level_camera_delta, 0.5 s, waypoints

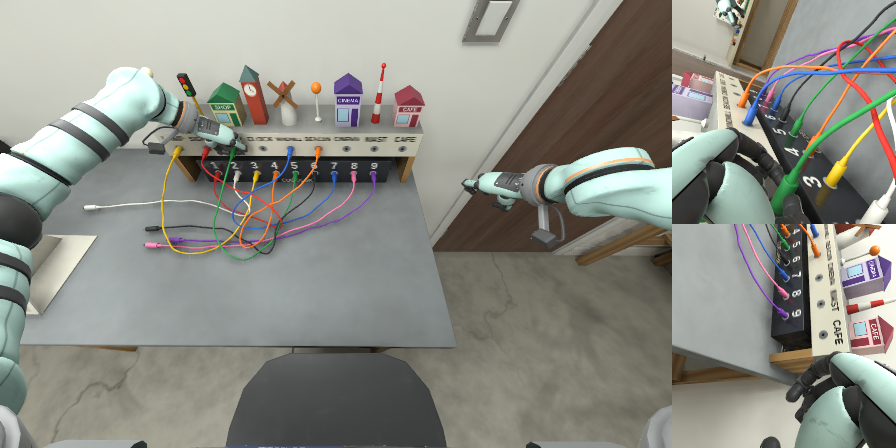R 316 374 310, 30 90 31, -72 0 70, 23, tips 13 15 90, 13 64 91, 5 37 62. L -262 384 472, 1 94 34, -100 0 1, 4, tips 16 -28 89, 15 -51 92, 5 -38 53. Base. Head 0 46. Camera 501, 0 83 55, 100 0 0

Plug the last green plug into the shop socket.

R500499499500500500499t500500500i500501500m500500499 L490468482500496500525t497517502i497482499m500501508 B500500500 E501500
